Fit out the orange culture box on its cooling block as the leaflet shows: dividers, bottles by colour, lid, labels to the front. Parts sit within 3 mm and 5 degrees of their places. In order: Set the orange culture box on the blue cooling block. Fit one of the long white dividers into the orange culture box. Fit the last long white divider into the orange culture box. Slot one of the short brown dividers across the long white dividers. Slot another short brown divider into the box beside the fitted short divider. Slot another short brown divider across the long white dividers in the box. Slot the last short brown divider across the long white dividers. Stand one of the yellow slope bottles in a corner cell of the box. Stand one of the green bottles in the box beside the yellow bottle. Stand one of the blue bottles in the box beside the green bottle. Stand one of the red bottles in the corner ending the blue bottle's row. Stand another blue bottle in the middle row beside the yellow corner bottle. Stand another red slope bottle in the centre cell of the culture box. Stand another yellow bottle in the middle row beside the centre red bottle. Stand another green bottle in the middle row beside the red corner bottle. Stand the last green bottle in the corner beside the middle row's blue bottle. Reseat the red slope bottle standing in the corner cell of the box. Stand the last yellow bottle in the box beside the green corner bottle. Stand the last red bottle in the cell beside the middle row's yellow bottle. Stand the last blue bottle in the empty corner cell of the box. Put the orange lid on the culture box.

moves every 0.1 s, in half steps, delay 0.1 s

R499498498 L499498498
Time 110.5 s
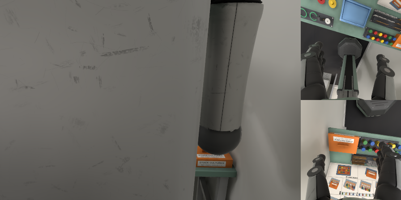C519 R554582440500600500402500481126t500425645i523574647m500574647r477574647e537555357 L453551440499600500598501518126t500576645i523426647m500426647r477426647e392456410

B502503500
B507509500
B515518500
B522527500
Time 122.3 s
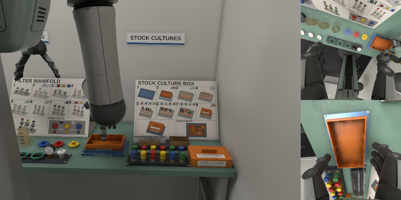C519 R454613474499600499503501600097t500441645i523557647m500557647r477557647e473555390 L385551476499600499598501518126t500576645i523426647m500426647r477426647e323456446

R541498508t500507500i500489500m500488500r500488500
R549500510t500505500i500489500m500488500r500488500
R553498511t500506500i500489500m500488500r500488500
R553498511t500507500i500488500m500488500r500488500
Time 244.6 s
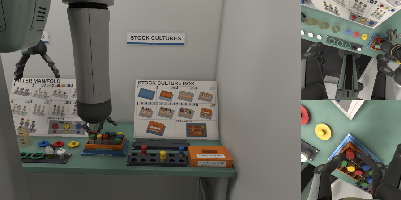C519 R438616481499600499572501569025t500478645i523603629m500521647r477602630e463554394 L385551476499600499598501518126t500576645i523426647m500426647r477426647e323455446

R499500498499502502500t500503500m500497500
R501500498499504502500t500506500m500494500
hold
Rt500506500m500494500
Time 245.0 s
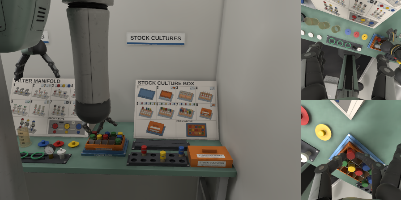C519 R438617481498600499574502568020t500480645i523603629m500518647r477602630e462554394 L385551476499600499598501518126t500576645i523426647m500426647r477426647e323455446

R499496498t500503499i500499501m500495498
R499492496t500506497i500496504m500490495r500498502
R500492494t500508496i500494505m500485493r500494505
R498494493i500494505m500486494r500493506
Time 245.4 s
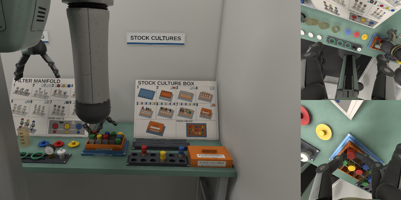C519 R438616480498600499574502568018t500482645i523601631m500517647r477602630e462554394 L385551476499600499598501518126t500576645i523426647m500426647r477426647e323455446

Rt500509496i500492506m500486495r500493506
Rt500509497i500494504r500494505
R501498498r500493505
hold
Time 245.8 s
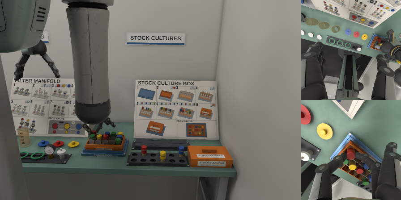C519 R437615480498600499574502568017t500482645i523588640m500517646r477594637e462554393 L385551476499600499598501518126t500576645i523426647m500426647r477426647e323455446

Ri500502499m500487496
R501498498502500499500t500507498m500490497
R501500498t500506498i500504497m500491497
R501504498502500499500t500505499i500504497m500492498r500504497
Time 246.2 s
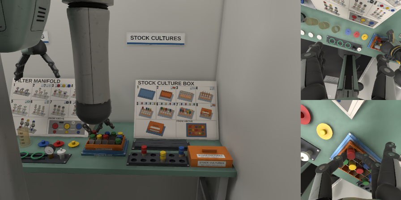C519 R437615480499600500574501568017t500482645i523587641m500517647r477587642e463555393 L385551476499600499598501518126t500576645i523426647m500426647r477426647e323455446

R499506498t500504499i500504497m500493498r500505496
R499506498i500506496r500506495
Ri500507495m500493498r500507495
R500500500t500504499i500507495m500494498r500508494
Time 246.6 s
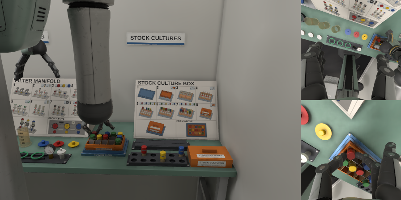C519 R437617480499600500574500568018t500482645i523589640m500517647r477587641e464555393 L385551476499600499598501518126t500576645i523426647m500426647r477426647e323455446

Ri500505496
Ri500505496r500507495
hold
Rt500503499i500504497m500496499r500504497
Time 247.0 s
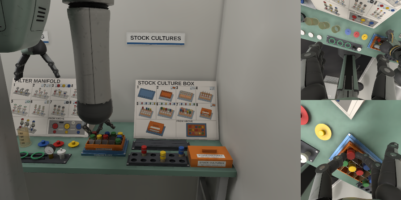C519 R437617480499600500574500568018t500481645i523591638m500517647r477591638e464555393 L385551476499600499598501518126t500576645i523426647m500426647r477426647e323455446

R499500498500498500500t500501500i500501499m500499500r500499501
Rt500499500i500500501m500501500r500496503
R501500498500498500500
Rt500499500i500501499m500501500
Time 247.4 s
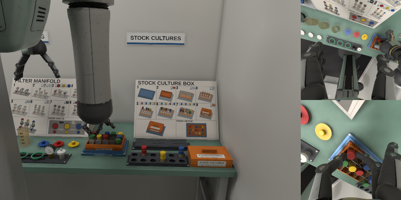C519 R437617480499600500573500569020t500481645i523591639m500518647r477591638e464555393 L385551476499600499598501518126t500576645i523426647m500426647r477426647e323455446

Rt500498500m500501500
R499496498t500497500m500503500
R499484498t500497500m500504500
R503472497i500503498m500502500r500503498
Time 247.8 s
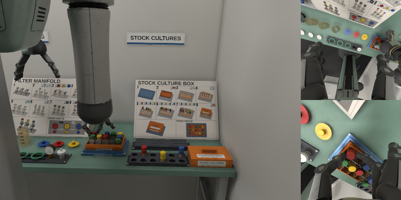C519 R437617480499600500573501569024t500479645i523591638m500520647r477590639e464555393 L385551476499600499598501518126t500576645i523426647m500426647r477426647e323455446

R515468490t500499500i500507495r500507495
R532472482500504500500i500509493m500499500r500506496
R559484469500518500500i500508494r500505496
R580494458500532500500r500505496e505500452
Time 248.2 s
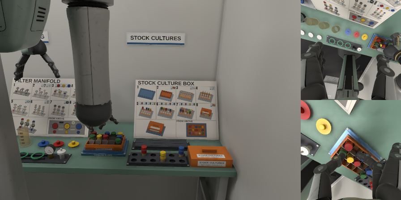C519 R442611478499600501575500567026t500477646i523598633m500521647r477595636e464555390 L385551476499600499598501518126t500576645i523426647m500426647r477426647e323455446

R590498455500546500500i500503497r500506494e505500452
R585500458500556500500r500506495e506498456
R582500459501560498500e505496462
R582498459499560498500i500501499r500504496e501496467
